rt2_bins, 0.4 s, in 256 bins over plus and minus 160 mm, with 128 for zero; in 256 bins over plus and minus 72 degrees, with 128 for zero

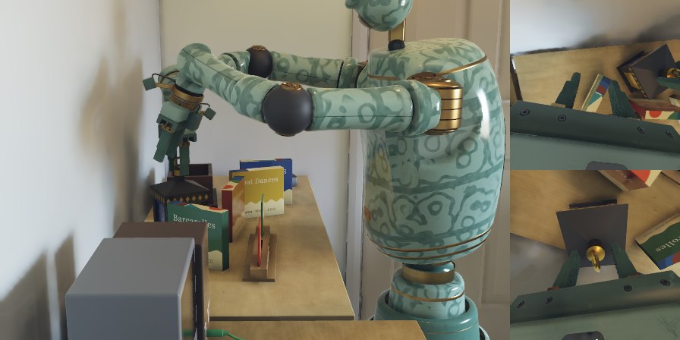R 605 -125 939, 0 0 -100, -48 88 0, 50. L 627 67 1015, 36 -15 -92, -40 -92 -1, 46. Base. Camera 554 1550 1310, -8 -97 -22, -100 8 0

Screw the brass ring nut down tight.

0 125 127 172 130 119 123 140 128 128 128 128 128 128 147 128 128 128
